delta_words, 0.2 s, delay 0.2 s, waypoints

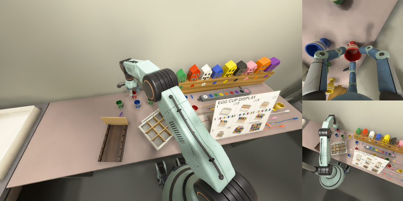R -146 619 540, 0 100 0, 4 0 100, 40, tips 0 -27 146, 24 13 146, -26 15 146. Base. Camera 685, 0 80 60, 100 0 0

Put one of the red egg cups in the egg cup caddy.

R right 7 up 56 near 22 close 15t500515493i483490491m518489491 B499500500
